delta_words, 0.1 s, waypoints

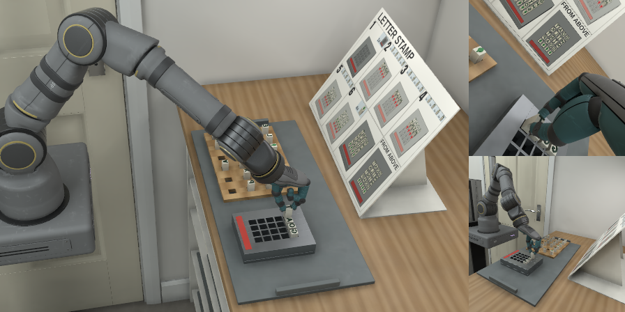R 130 844 900, 0 100 0, 98 0 22, 2, tips 13 29 104, 13 50 105, 6 37 53. Base. Camera 913, 2 63 78, 100 -3 0

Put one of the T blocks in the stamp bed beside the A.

R down 16 tipaway 0 close 2t501511497i502490497m500500500 B500500500
